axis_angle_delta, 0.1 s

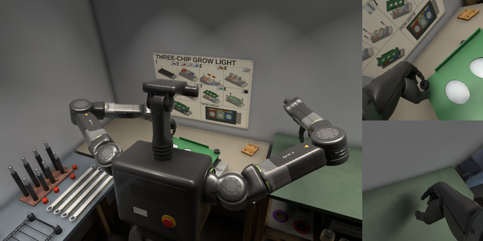R 597 -452 152, 0 0 -100, 48 -88 0, 20, tips 15 22 124, 15 72 126, 6 43 74, -10 40 66, -21 39 60. L 500 219 100, -1 0 -100, -94 33 1, 19, tips 15 -23 124, 15 -71 126, 7 -43 74, -10 -41 65, -22 -39 60. Base. Camera -460 -323 896, 76 37 -54, 39 -92 -7

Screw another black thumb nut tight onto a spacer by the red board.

right position: 0.0 0.0 0.0; rotation: 0.85 -0.45 -0.27 0.1; gripper: 2.0; thumb: -0.1 0.0 0.0; index: 0.0 -0.1 0.0; middle: 0.0 0.0 0.0; ring: 0.0 0.0 0.0; little: 0.0 0.0 0.0
left position: 0.2 0.1 0.0; rotation: 0.00 0.00 1.00 23.8; gripper: 1.9; thumb: -0.1 0.0 0.0; index: 0.0 0.1 0.0; middle: 0.0 0.0 -0.1; ring: 0.0 0.0 0.1; little: 0.1 0.0 0.0
base: 0.0 0.0 0.0
